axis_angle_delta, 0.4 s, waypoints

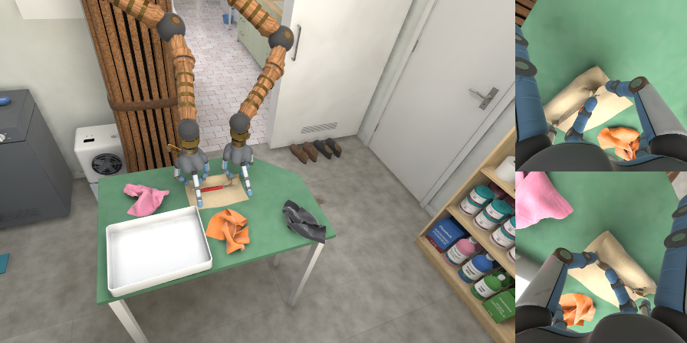R 493 131 902, -1 0 -100, 0 100 0, 31, tips 0 -25 179, 145 0 158, 0 25 179, -146 0 157. L 494 331 902, 0 1 -100, -8 100 1, 30, tips 0 25 179, 146 0 158, 0 -25 179, -146 0 157. Base. Camera 1378 15 1860, -64 30 -70, 34 94 9

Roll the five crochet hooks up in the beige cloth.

right position: 0.8 -1.4 4.6; rotation: -0.73 -0.63 0.27 0.1; gripper: 3.0; thumb: 0.0 0.0 0.0; index: 0.1 0.0 -0.1; middle: 0.0 0.0 0.0; ring: 0.0 0.0 0.0
left position: 0.8 1.4 4.6; rotation: -0.16 -0.14 -0.98 2.7; gripper: 3.0; thumb: 0.0 0.1 0.0; index: -0.1 0.0 0.0; middle: 0.0 0.0 0.0; ring: 0.1 0.0 0.0
